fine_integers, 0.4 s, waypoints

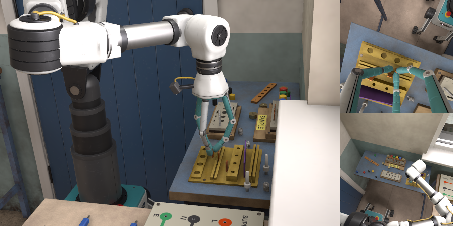R 493 -330 33, 0 0 -100, 17 99 0, 6, tips 0 -16 199, 5 3 199, -5 3 199. Base. Camera 668 -1287 569, -25 88 -41, 97 25 -7
49282,-32953,3325,2657,31267,35,615,0,-1576,19945,532,341,19874,-535,341,19875,0,0,0

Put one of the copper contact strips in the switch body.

49000,-30469,7978,2658,31264,36,568,0,-1533,19897,-480,114,19504,477,114,19505,6,36,1
